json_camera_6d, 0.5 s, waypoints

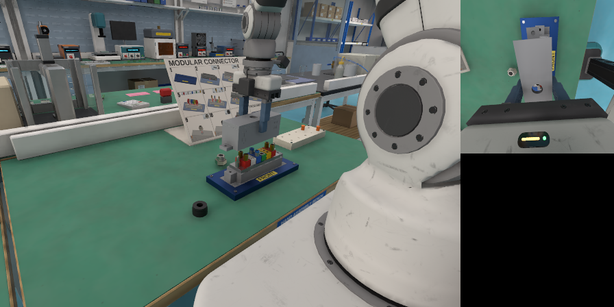R 57 -74 635, -4 90 43, 71 33 -63, 53. Base. Camera 346, 4 -91 -42
{"arm": {"position": [0.057, -0.074, 0.635], "rotation": [0.708, -0.275, 0.650, 0.705, 0.328, -0.629], "gripper": 0.053}, "base": [0.000, 0.000, 0.000]}

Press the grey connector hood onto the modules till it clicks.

{"arm": {"position": [0.072, -0.058, 0.645], "rotation": [0.746, -0.256, 0.614, 0.664, 0.342, -0.664], "gripper": 0.043}, "base": [0.000, 0.000, 0.000]}
